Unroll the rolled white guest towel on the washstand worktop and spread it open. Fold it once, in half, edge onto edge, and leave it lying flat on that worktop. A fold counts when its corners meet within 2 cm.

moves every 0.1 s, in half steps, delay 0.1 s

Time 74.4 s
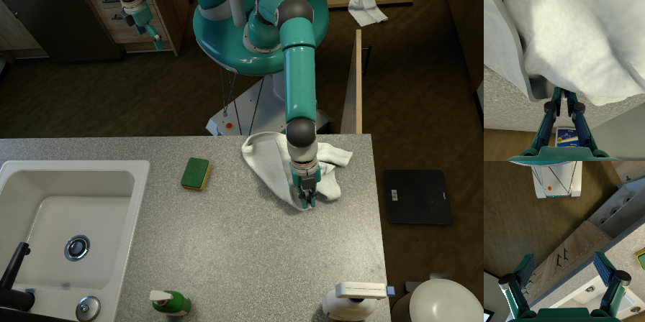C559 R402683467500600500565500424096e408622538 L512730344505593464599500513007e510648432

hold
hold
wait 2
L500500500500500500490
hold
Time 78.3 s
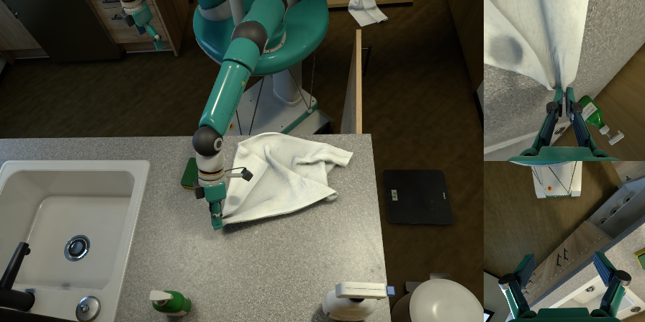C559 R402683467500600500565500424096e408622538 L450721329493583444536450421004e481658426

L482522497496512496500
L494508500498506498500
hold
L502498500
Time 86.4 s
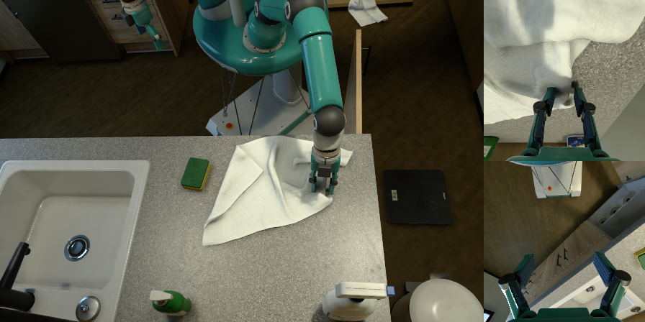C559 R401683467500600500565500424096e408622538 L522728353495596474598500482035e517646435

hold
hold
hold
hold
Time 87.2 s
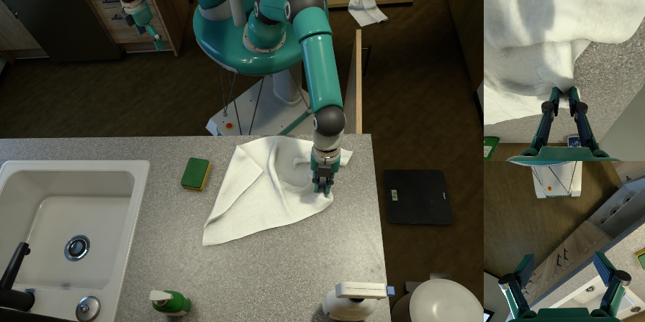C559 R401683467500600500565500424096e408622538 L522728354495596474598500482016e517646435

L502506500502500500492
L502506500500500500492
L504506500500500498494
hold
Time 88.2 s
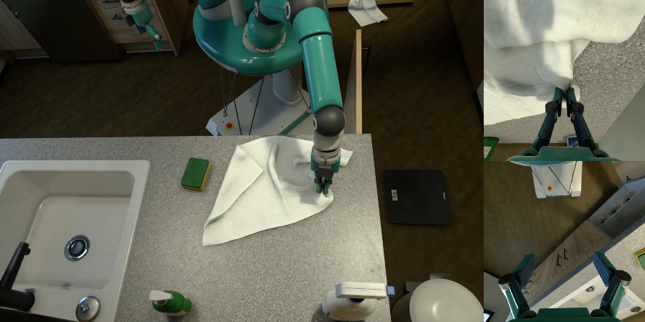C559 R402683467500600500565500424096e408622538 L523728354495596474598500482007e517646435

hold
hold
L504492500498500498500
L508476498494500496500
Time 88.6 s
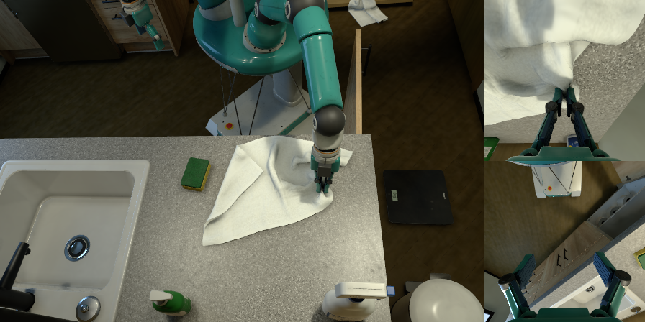C559 R402683467500600500565500424096e408622538 L523728354495596473598500482007e517645436

L512452492488498494500
L515430484482498491500
L519420479478498491500
L525422477478498491490
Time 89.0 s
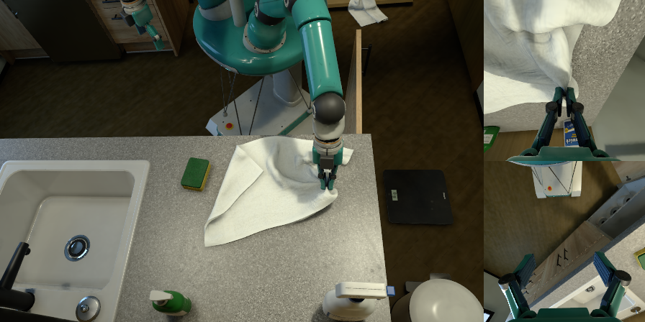C559 R402683467500600500565500424096e408622538 L525716351501593464598493483006e517640439

L531430473478496493500
L535438467478496495500
L535442465478496495500
L533450469480496495500
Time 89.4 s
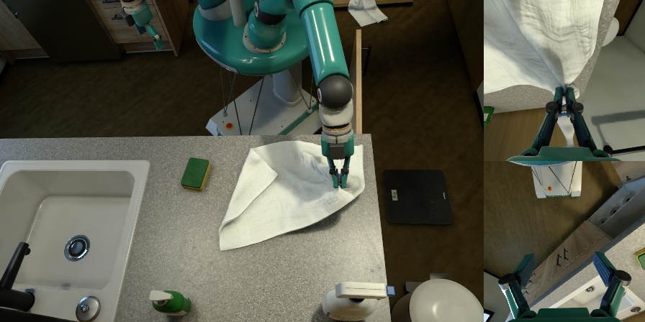C559 R402683467500600500565500424096e408622538 L532702345506586449598486487005e517636443

L525462477484498497500
L517474485488498498500
L508486492
hold
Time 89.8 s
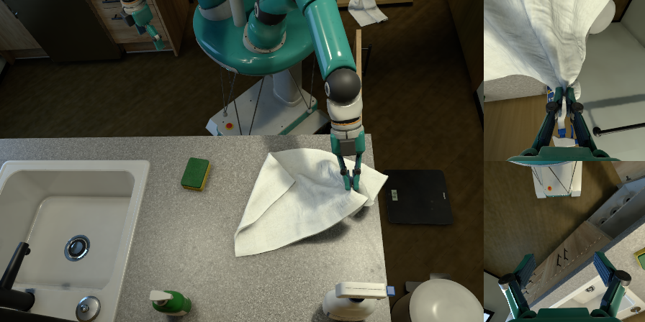C559 R402683467500600500565500424096e408622538 L537695340509580441598483491005e518636444

hold
hold
hold
L502498502
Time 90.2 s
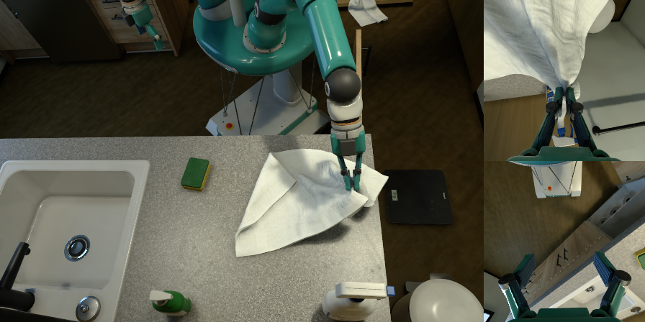C559 R402683467500600500565500424096e408622538 L537695340509580440598483491005e518636444

hold
hold
L500498500
hold
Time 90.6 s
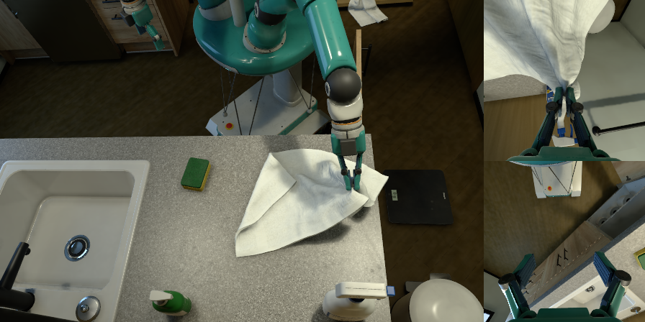C559 R402683467500600500565500424096e408622538 L537695340509580441598483491005e518636444

hold
hold
hold
hold
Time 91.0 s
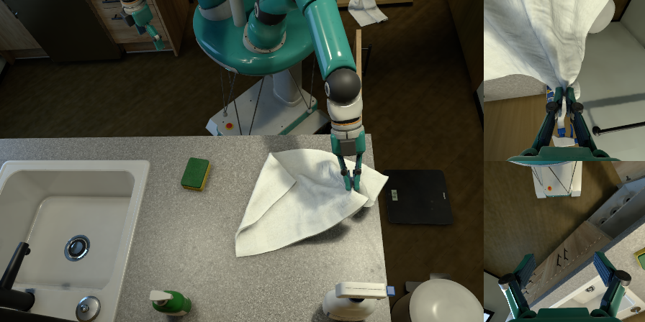C559 R402683467500600500565500424096e408622538 L537695340509580441598483491005e518636444

hold
hold
hold
hold
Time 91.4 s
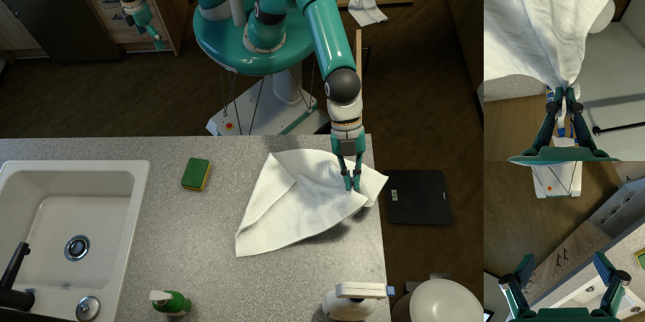C559 R402683467500600500565500424096e408622538 L537695340509580441598483491005e518636444

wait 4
L494486502502500502500
L486472504506500502500
L474464507510500504500
L462470509512502506500
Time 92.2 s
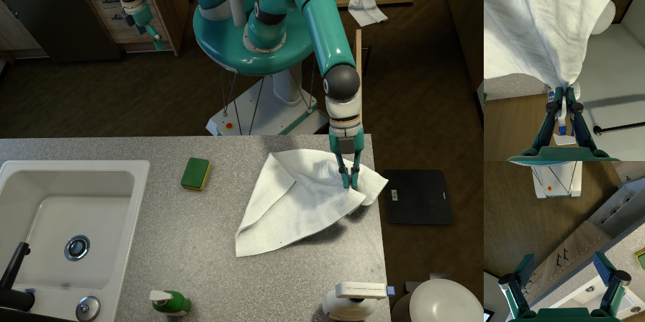C559 R402683467500600500565500424096e408622538 L535692340508582443598484490005e518636444

L454496511512502508500
L450526512512502508500
L448546512512502508500
L448554514512502510500
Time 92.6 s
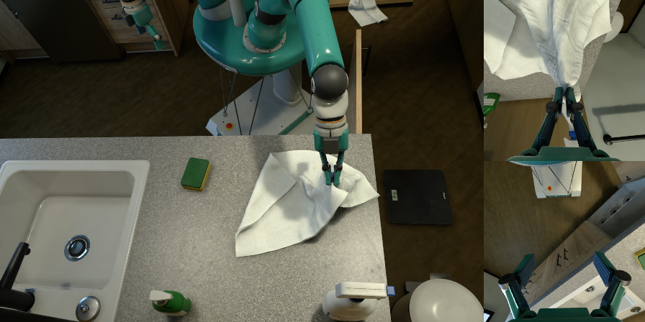C559 R402683467500600500565500424096e408622538 L524693343502587451599491488005e515636443

L448556514512502510500
L446554514510504508500
L444552514510502508500
L444552514512502508500
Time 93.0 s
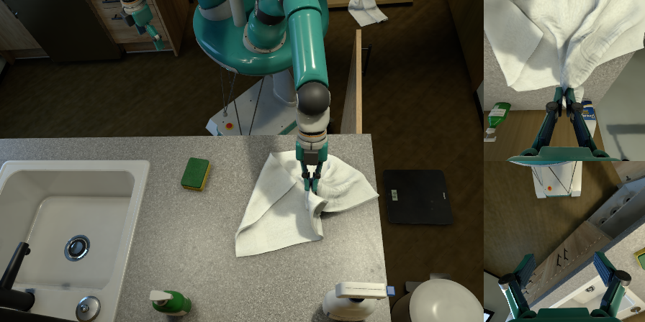C559 R402683467500600500565500424096e408622538 L512706346495591458599498485005e513637441

L444552514512502506500
L445552516510502506500
L448548514508502506500
L452544512508502506500
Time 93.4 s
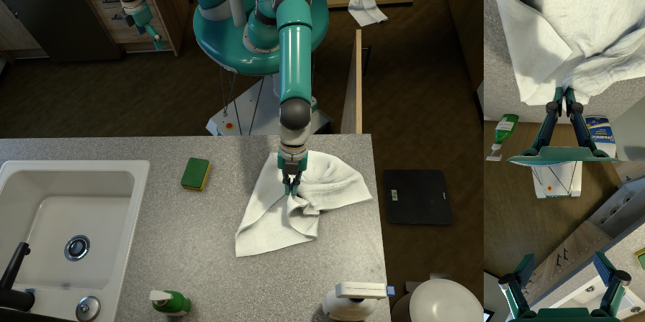C559 R402683467500600500565500424096e408622538 L500718349491593465599504484005e509640438

L462532511508502506500
L476520507
L490508504502500502500
L498500502
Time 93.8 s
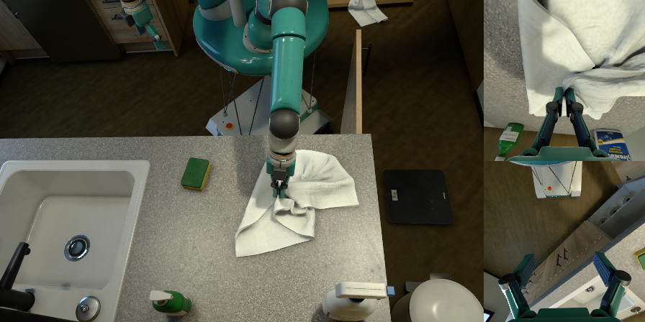C559 R402683467500600500565500424096e408622538 L492725351488594470598508484005e507643435

hold
hold
L500496502500500500510
L500494502500500500514
L500494500
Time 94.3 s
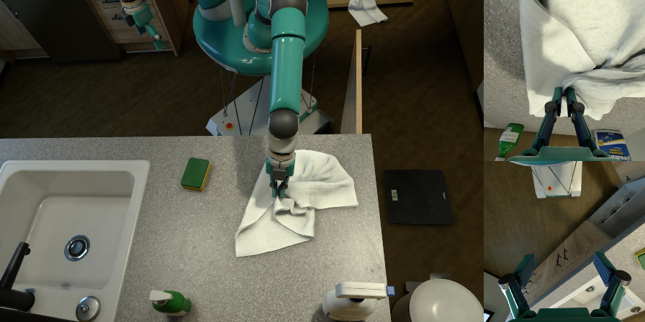C559 R402683467500600500565500424096e408622538 L492725351488595470598508484011e507643435

L502494500500500502513
L502494500
L502492500
L500482500
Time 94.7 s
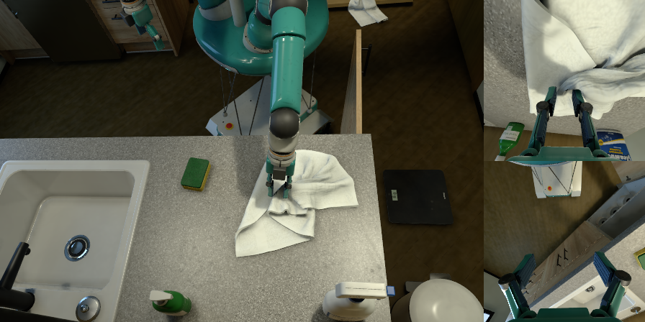C559 R402683467500600500565500424096e408622538 L492724351487594470598508484028e507643435

L500468502
L506448504500500498500
L514434506502500498500
L534436513504500498500
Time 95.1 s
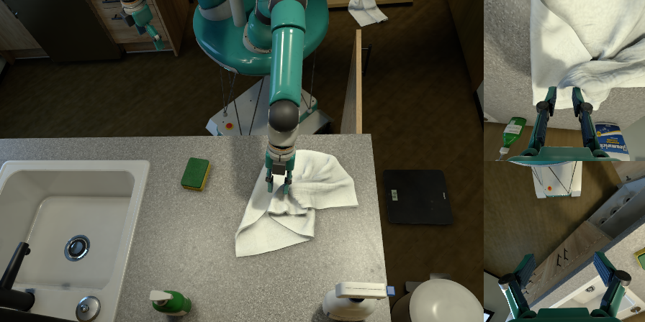C559 R402683467500600500565500424096e408622538 L493716351488595470598508484028e507640437

L553448522506500496500
L569458526506500494500
L579466531508502492503
L583470533508502492500
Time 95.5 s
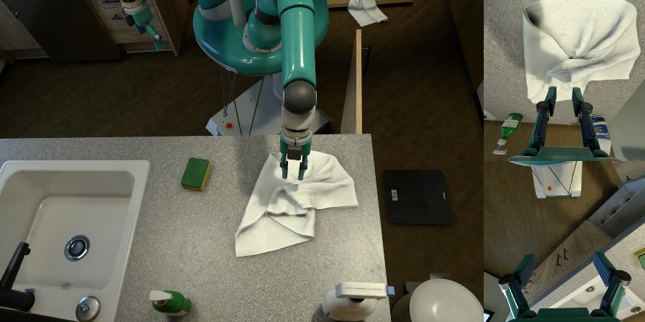C559 R402683467500600500565500424096e408622538 L505705356491596474599505484028e510636441

L581470533508500492500
L577472532508500492500
L571472528508500492500
L555480522506500494500
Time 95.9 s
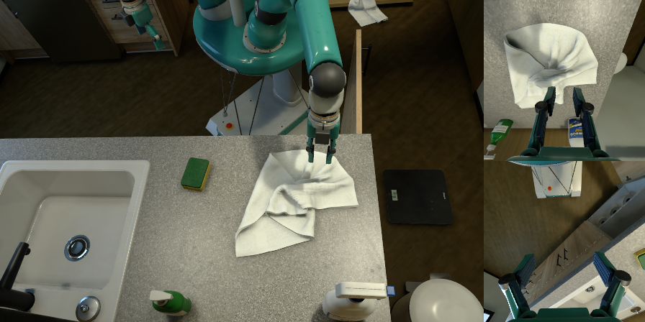C559 R402683467500600500565500424096e408622538 L523699363496598480599501483031e515634445

L536486513504500496500
L518492507
hold
hold
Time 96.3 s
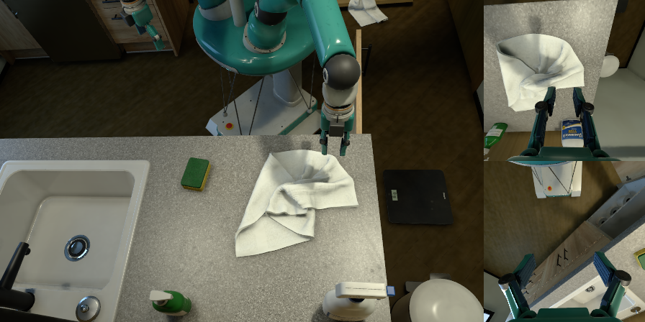C559 R402683467500600500565500424096e408622538 L529697365498598482599499483031e517633446

hold
L492504486496504500500
L487510470490510500500
L479518453484516499500
L474522441480520499500
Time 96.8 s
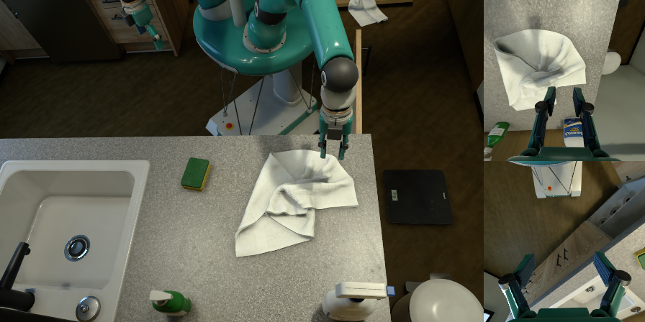C559 R402683467500600500565500424096e408622538 L528698362498598479598498480031e517635445

L472522435478522501500
L472522433476522501500
L470524435476522501500
L470524435476522501503
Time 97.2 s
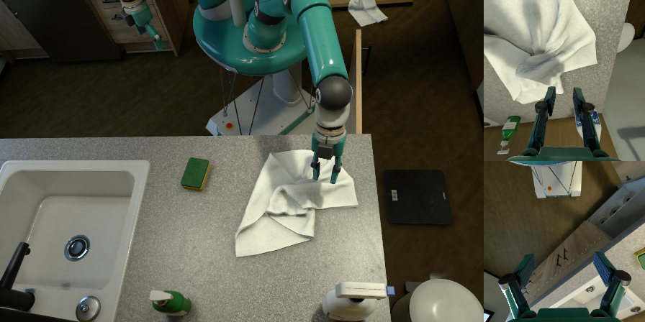C559 R402683467500600500565500424096e408622538 L522704348493593465594494465031e516640440

L472524435476522501500
L474522437476520499500
L478516447480516499500
L483510463486512502500
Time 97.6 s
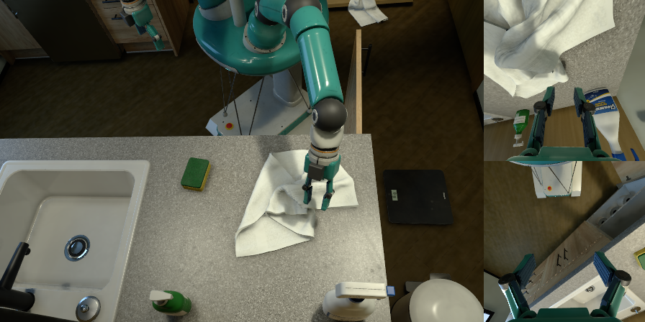C559 R402683467500600500565500424096e408622538 L515710334486586451587487452034e515648433

L493504482
L500500494498502500500
hold
hold
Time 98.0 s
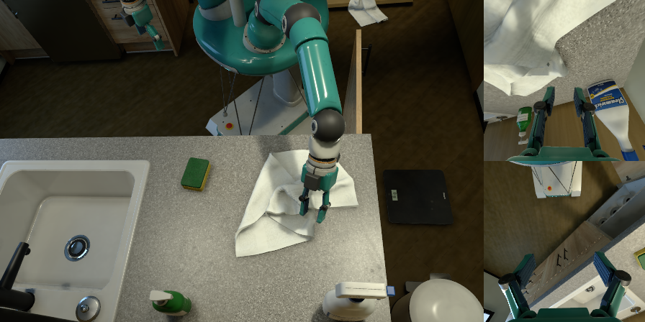C559 R402683467500600500565500424096e408622538 L513711329483583447584484448034e514652430

L514500510502492502500
L531504519504484504500
L551508528508476506500
L563514536512468506500
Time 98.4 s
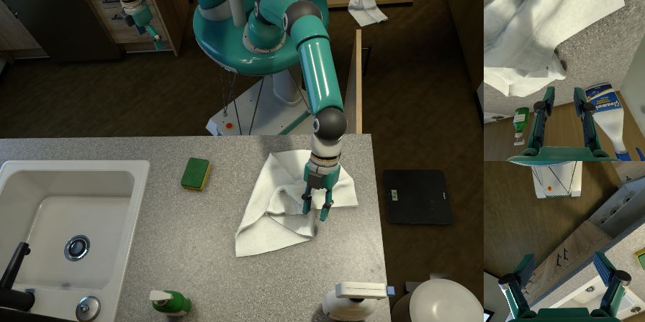C559 R401683467500600500565500424096e408622538 L516712331485584447587486453034e516650432

L567516538514464506500
L567514538514466506497
L569514538514466508497
L565514538514466508500
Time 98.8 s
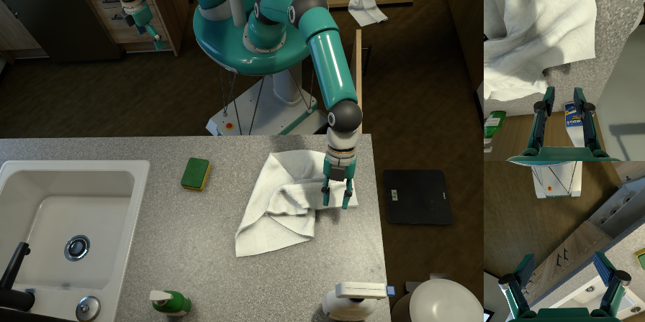C559 R402683467500600500565500424096e408622538 L530716339493588453597494475034e520648435

L553510530510472504500
L537506521508480502500
L520502513504490502500
hold
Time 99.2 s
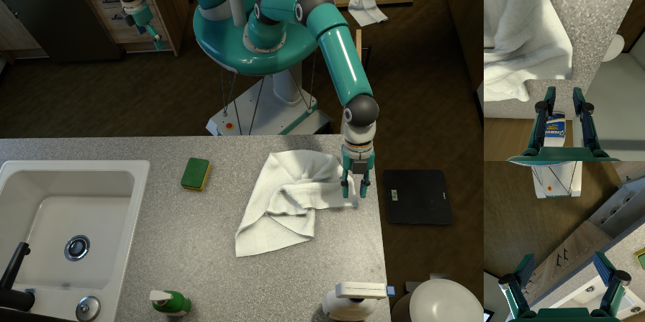C559 R402683467500600500565500424096e408622538 L542718345498591459600500496031e523647436

L500498500
hold
hold
hold
L500504500
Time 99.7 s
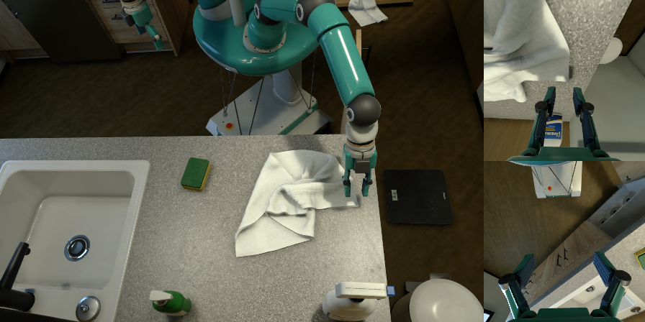C559 R402683467500600500565500424096e408622538 L543719346498591459600501497031e524647437

L498512500
L498522500
L498528500
L498532502
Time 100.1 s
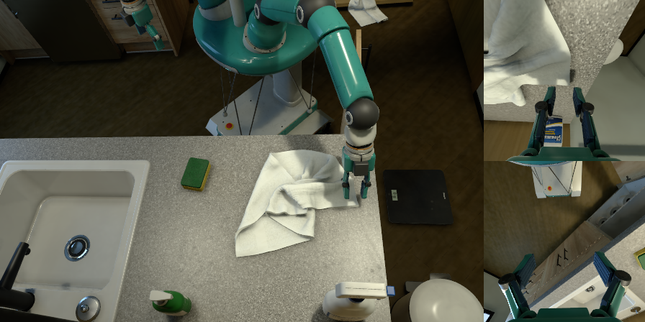C559 R402683467500600500565500424096e408622538 L542723346498591459600500497031e524648436

L498532502
L498524500
L500516500
L500506500
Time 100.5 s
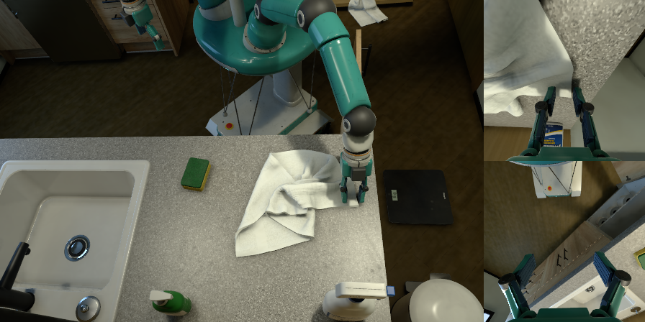C559 R402683467500600500565500424096e408622538 L542729346498591459600500497031e524651435

hold
hold
L500500502502500500485
hold
L500500500500500500500
